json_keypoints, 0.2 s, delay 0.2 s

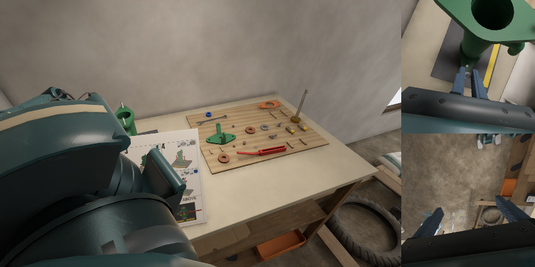R 357 -382 429, 0 0 -100, 0 100 0, 110. L 120 749 126, 49 -8 -87, -16 -99 0, 14. Base. Head 54 40. Camera 79 69 616, 45 62 -64, 81 -58 0
{"right": {"points": [356.8, -382.3, 548.6, 356.8, -447.3, 428.6, 356.7, -317.3, 428.6]}, "left": {"points": [61.2, 759.1, 229.6, 117.5, 732.8, 125.6, 122.9, 766.2, 125.5]}, "base": [0.0, 0.0, 0.000], "head": [0.949, 0.700]}

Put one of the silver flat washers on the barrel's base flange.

{"right": {"points": [356.7, -382.3, 548.7, 356.7, -447.3, 428.6, 356.7, -317.3, 428.7]}, "left": {"points": [68.0, 758.9, 220.5, 124.5, 733.8, 116.5, 129.6, 763.5, 116.5]}, "base": [0.2, -0.1, 0.000], "head": [0.947, 0.700]}
